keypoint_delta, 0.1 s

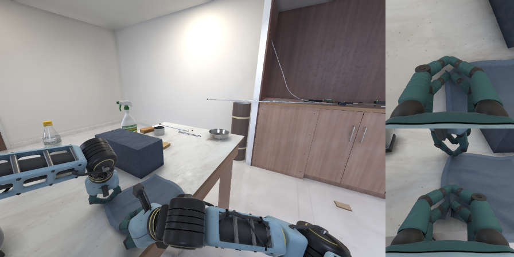R -158 357 305, -66 58 48, 58 0 81, 0, tips 19 -2 132, 19 8 132, -19 9 132, -19 -8 132. L -295 361 419, -30 86 40, 80 0 60, 0, tips 19 4 131, 19 -5 133, -19 -7 132, -19 10 132. Camera 1191, 0 29 96, 100 0 0

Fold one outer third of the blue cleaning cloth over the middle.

R457500466505499509506499508t500526483i500462472m500462473r500537473 L470500480497502497492501489t500476484i500540469m500538471r500462473
